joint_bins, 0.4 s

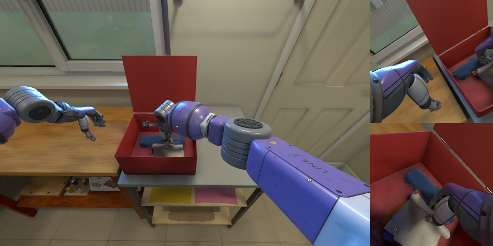R joints 76 -6 -88 43 60 -63 39, 520 88 913, -31 -9 -95, 91 24 -32, 15, tips 15 32 124, 21 63 125, 4 62 125, -13 62 122. L joints 76 75 -77 105 65 -51 38, 472 340 1055, 0 -8 -100, -100 1 0, 60, tips 15 -10 124, 21 -85 126, 4 -84 125, -13 -85 121. Torso joints 541. Base. Head 0 42. Camera 86 0 1442, 74 0 -67, 0 -100 0

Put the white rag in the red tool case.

134 133 120 137 135 130 134 74 128 124 128 128 131 128 128 132 128 128 132 128 128 128 128 128 128 128 128 159 128 128 128 128 128 128 128 128 128 128 128 128 128 128 128 128 128 128
